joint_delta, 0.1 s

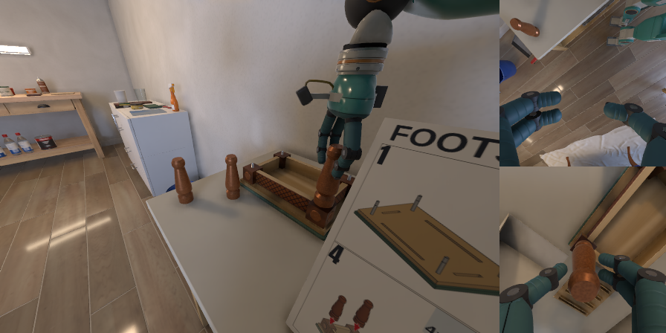R joints 80 51 -67 95 86 -89 66, 481 -157 925, 0 1 -100, 99 -12 0, 40, tips 0 -29 145, 12 28 146, -12 28 146. L joints 92 90 -60 119 -69 99 -125, 361 302 1105, 0 0 -100, -100 -4 0, 48, tips 0 33 130, 12 -32 131, -12 -32 130. Torso joints 483. Base. Head 0 28. Camera 199 0 1067, 88 0 -47, 0 -100 0

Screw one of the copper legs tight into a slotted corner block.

R499496491498493503218501t500501500i500500500m500501500 L501501501501501500500500t500500500i500500500m500500501 B500500500
